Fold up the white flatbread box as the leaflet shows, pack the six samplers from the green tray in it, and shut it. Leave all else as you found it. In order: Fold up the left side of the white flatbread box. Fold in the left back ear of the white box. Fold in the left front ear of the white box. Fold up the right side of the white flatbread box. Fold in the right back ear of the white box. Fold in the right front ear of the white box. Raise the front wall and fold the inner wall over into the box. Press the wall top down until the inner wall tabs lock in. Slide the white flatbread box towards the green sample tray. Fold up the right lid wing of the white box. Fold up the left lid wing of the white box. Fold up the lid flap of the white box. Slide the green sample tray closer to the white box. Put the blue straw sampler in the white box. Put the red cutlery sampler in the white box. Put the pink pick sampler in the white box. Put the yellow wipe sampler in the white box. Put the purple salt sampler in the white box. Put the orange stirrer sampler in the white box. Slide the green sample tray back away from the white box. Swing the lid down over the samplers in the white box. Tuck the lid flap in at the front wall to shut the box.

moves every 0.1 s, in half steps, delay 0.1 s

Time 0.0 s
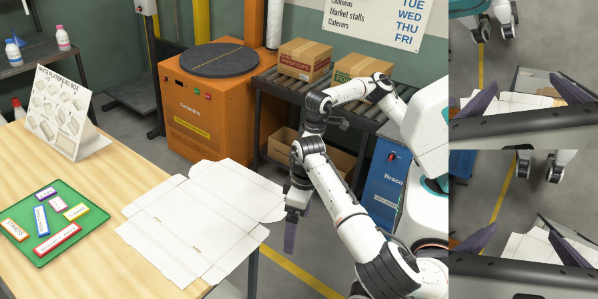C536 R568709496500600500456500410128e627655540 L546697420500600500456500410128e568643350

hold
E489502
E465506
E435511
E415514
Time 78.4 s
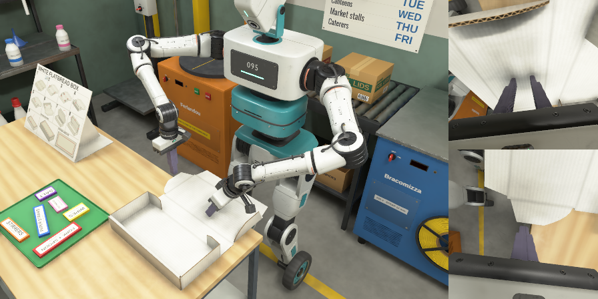C536 R449745538500600500431500427000e419643596 L488741485463586535431500427034e583657456

R512492487
R511474488
R515462484
R520460474e505476485
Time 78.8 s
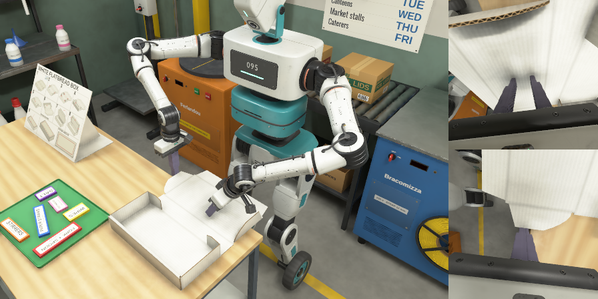C536 R450742537499600501431500428000e419641595 L488741485463586535431500427034e583657456

R525466465500498497500
R525474450
R523484442
R525494440496500498500
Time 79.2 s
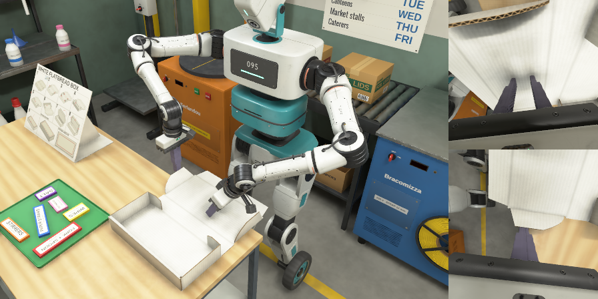C536 R455735531500600502432502427000e422637587 L488741485463586535432500427034e583657456

R526502448
R528512456
R527526465
R521532476
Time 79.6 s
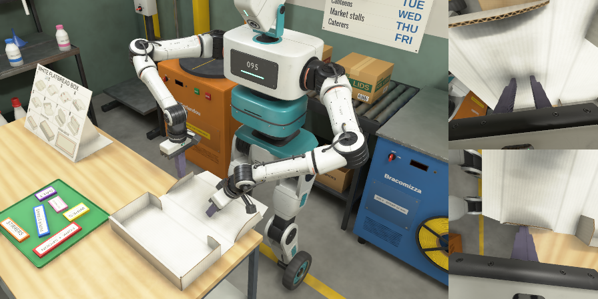C536 R460736521500600501432501427000e425640578 L488741485463586535432500427034e583657456

R515534484
R509528489
R505522493
R502516496
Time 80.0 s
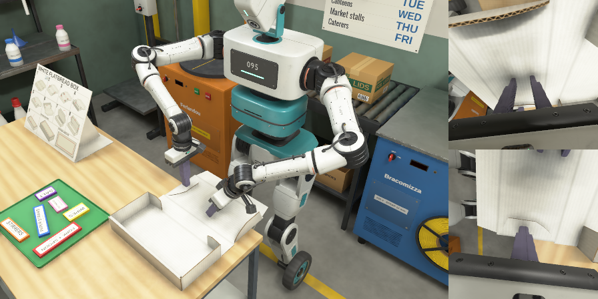C536 R462741518500600501432500427000e427643576 L488741485463586535432500427034e583657456

hold
hold
R500512497
R494488503
R485458511e490466522
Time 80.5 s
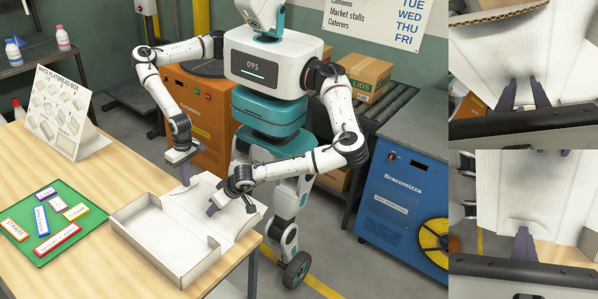C536 R462740519500600501432501427000e426642576 L488741485463586535432500427034e583657456

R475440520
R476442524500504500540
R501452526497520500540
R531464526494536503540
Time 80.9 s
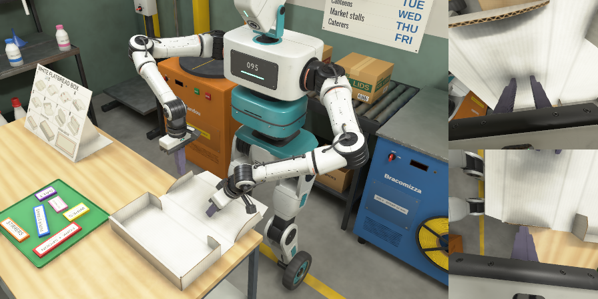C536 R459728524500600499427499432000e423634585 L488741485463586535432500427034e583657456

R552482528493552504540
R565496533490564504540
R569502535490570504536
R569506529490570504500
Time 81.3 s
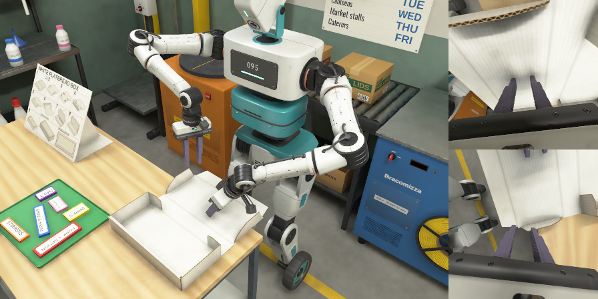C536 R473725531494600493405492471050e424631583 L488741485463586535432500427034e583657456

R570514515489566502500
R571522501489562499500e537518430
R570530486487560498500
R570536473487558498500
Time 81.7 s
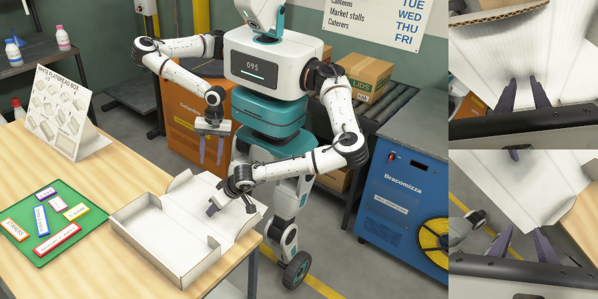C536 R489729532488599487402491518050e432635568 L488741485463586535432500427034e583657456

R570540467486556496500
R570540467486554496500
R568538468486554496500
R564536470486550496500
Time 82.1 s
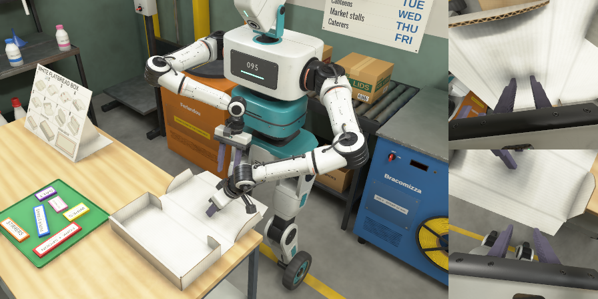C536 R504738526484597483418497557050e446648553 L488741485463586535432500427034e583657456

R539522481492532497500e541528471
hold
hold
hold
